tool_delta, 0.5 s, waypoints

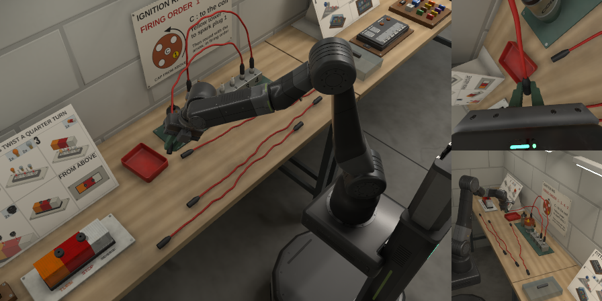R -196 1000 860, -50 87 -1, 86 49 14, 15. Base. Camera 1118, -2 77 64, 100 3 0

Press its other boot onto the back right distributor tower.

R589503415523523440485 B500500500
